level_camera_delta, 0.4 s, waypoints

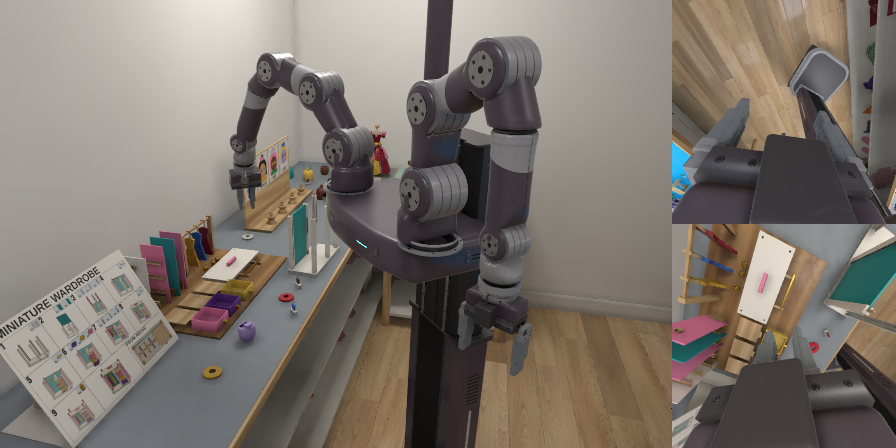R -295 589 1608, -6 98 19, 95 0 32, 26. L 274 578 790, 0 100 0, -69 0 72, 94. Base. Camera 867, 0 38 93, 100 1 0

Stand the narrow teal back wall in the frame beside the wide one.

R397508448503448502500 L500500500 B500500500
